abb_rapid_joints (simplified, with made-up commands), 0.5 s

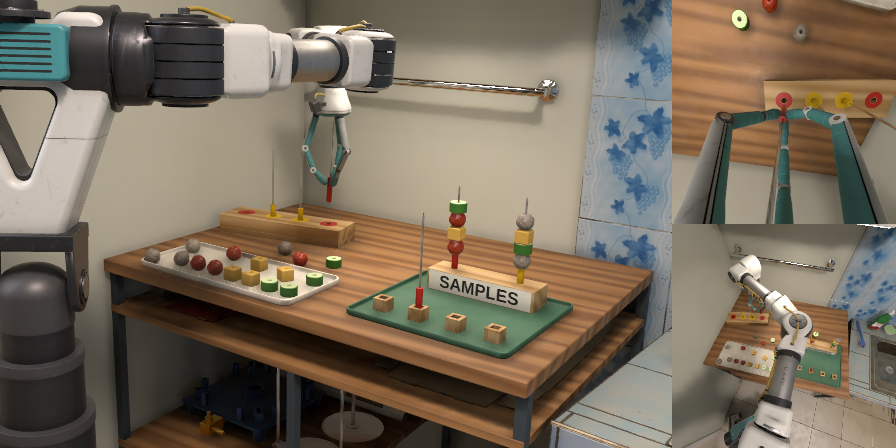R joints 91 48 -86 68 88 -92 -11, 688 -443 138, 0 0 -100, 86 52 0, 8, tips 0 -12 199, 8 5 198, -8 5 198. Torso joints 325. Base. Camera -1043 -327 501, 96 -7 -26, -7 -100 2
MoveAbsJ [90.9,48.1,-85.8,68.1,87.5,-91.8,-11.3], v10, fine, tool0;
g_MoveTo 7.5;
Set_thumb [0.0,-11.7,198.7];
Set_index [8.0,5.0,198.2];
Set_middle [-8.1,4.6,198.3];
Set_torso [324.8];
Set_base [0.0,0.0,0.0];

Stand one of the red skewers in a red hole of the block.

MoveAbsJ [86.5,47.8,-86.8,67.5,86.4,-86.7,-11.5], v100, fine, tool0;
g_MoveTo 0.0;
Set_thumb [0.0,-5.2,196.8];
Set_index [0.4,0.0,194.9];
Set_middle [-0.4,-0.3,195.0];
Set_torso [327.0];
Set_base [0.0,0.1,0.0];
